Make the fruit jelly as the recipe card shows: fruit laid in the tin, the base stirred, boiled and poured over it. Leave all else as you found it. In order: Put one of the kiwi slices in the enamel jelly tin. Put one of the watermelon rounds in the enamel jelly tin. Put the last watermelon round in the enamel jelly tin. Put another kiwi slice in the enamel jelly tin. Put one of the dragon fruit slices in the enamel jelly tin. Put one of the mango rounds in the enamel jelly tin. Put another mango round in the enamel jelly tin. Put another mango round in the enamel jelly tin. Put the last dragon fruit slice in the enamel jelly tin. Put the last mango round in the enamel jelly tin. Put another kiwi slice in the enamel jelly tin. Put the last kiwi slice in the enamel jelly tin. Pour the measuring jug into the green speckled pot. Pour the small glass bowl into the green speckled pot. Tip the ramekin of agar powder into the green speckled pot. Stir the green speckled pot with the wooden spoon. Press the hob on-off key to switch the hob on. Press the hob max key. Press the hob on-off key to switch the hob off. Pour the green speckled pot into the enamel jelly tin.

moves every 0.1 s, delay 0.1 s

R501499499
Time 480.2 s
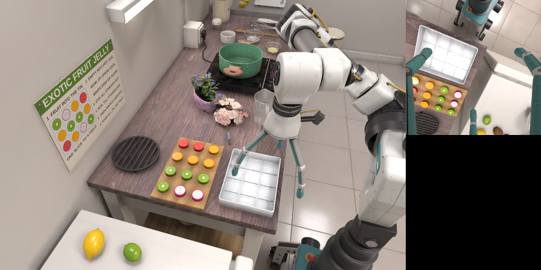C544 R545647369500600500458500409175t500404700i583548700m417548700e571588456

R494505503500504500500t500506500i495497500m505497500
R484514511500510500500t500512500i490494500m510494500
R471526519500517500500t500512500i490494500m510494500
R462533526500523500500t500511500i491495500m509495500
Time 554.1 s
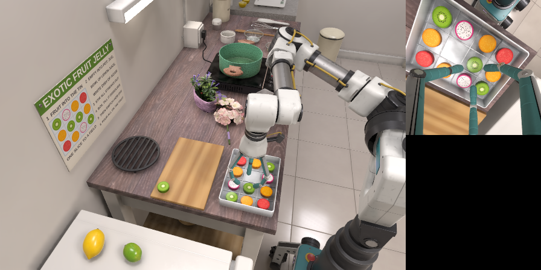C544 R532685392500600500474500403048t500470700i526515700m474515700e570612474

R437496498501493500500
R436499498500493500500
R436500499500492501500
R436500499500492501500e480507469
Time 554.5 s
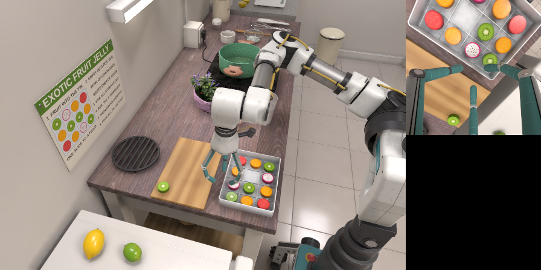C544 R507683391501600500484500401048t500470700i527515700m474515700e563615464

R437499499501492501500
R436499499501493501500
R437503499501493501500
R438509499500494501500
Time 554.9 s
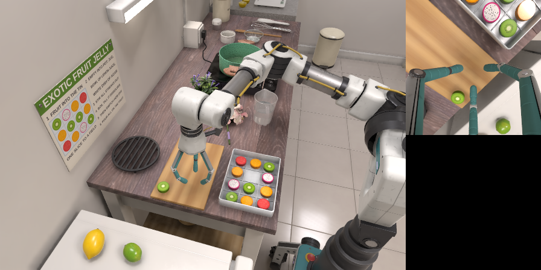C544 R488683392501600500492500400048t500470700i527515700m474515700e555617449

R445516499
R456520499500498502500
R473516499
hold
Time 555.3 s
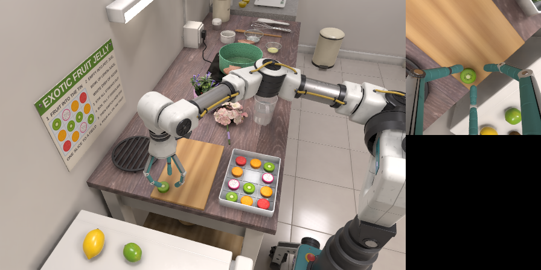C544 R469689391501600499497499400048t500470700i527515700m474515700e549623434

R497501499
hold
hold
R501506500
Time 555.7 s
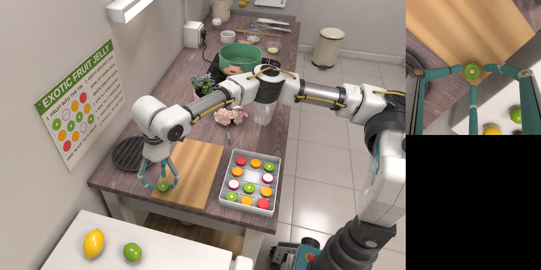C544 R467690391500600500497500400048t500470700i527515700m474515700e549623434

R501512500e499506500
R501515500e499507500
R501512499
R501507499
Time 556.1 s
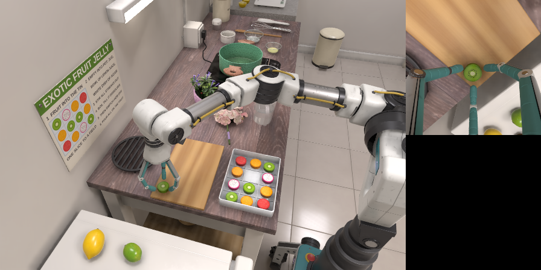C544 R467694392500600500497500400048t500470700i527515700m474515700e549625435

hold
hold
hold
hold
hold
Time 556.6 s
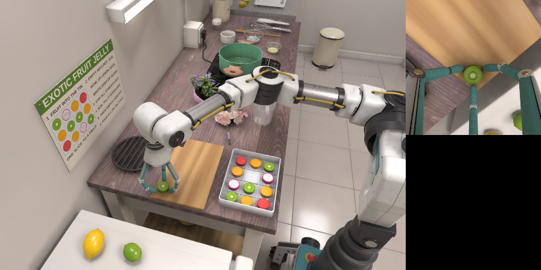C544 R467695392500600500497500400048t500470700i527515700m474515700e549626435

R502499499
hold
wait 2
Rt500503500i497498500m503498500
Rt500505500i495497500m505497500
